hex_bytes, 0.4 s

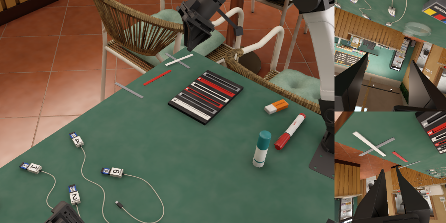R 63 633 928, -63 75 -21, 33 1 -94, 21. L -179 572 273, -65 43 62, -63 14 -76, 75. Camera 701, 0 69 72, 100 0 0

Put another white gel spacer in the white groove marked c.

7EC6548AB6498445BAB6F800800800800800800000
